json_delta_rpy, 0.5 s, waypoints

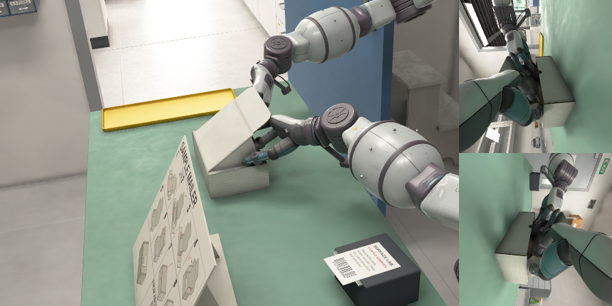R 647 -385 953, 88 12 -46, -3 98 19, 10, tips 21 44 153, 29 64 154, 6 84 154. L 647 -189 951, 88 -7 -47, -3 98 -19, 10, tips 21 -48 152, 30 -66 154, 6 -91 153. Base. Camera 893 1017 1675, -14 -85 -50, -97 22 -9

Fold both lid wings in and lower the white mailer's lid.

{"right": {"position": {"x": 0.6, "y": 0.0, "z": -0.5}, "grip": 0.22, "thumb": {"thumb_x": 0.8, "thumb_y": -9.0, "thumb_z": 0.0}, "index": {"index_x": 0.0, "index_y": 11.2, "index_z": 0.4}, "middle": {"middle_x": 0.0, "middle_y": 5.8, "middle_z": 0.0}}, "left": {"position": {"x": 0.0, "y": -0.8, "z": -0.6}, "rotation": {"roll": 0.0, "pitch": 0.1, "yaw": -0.2}, "grip": 0.00, "thumb": {"thumb_x": 0.9, "thumb_y": -8.0, "thumb_z": -3.1}, "index": {"index_x": -0.1, "index_y": 5.9, "index_z": -2.8}, "middle": {"middle_x": 0.0, "middle_y": -0.1, "middle_z": 0.1}}, "base": {"forward": 0.0, "left": -0.1, "turn_left": 0.0}}
